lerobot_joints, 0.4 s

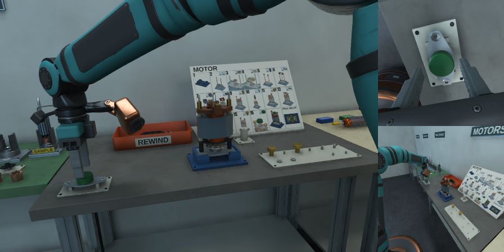R joints -28 19 89 0 72 136, 742 363 57, 0 0 -100, 95 -31 0, 55. Base. Camera 110 379 313, 86 -43 -28, -47 -88 -6
{"j1.pos": -28.1, "j2.pos": 18.6, "j3.pos": 89.2, "j4.pos": 0.0, "j5.pos": 72.0, "j6.pos": 136.3, "grip.pos": 50, "forward.pos": 0.0, "left.pos": 0.0, "turn_left.pos": 0.0}

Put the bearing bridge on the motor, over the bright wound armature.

{"j1.pos": -28.0, "j2.pos": 19.3, "j3.pos": 91.1, "j4.pos": 0.0, "j5.pos": 69.4, "j6.pos": 136.2, "grip.pos": 50, "forward.pos": -0.1, "left.pos": -0.2, "turn_left.pos": 0.0}
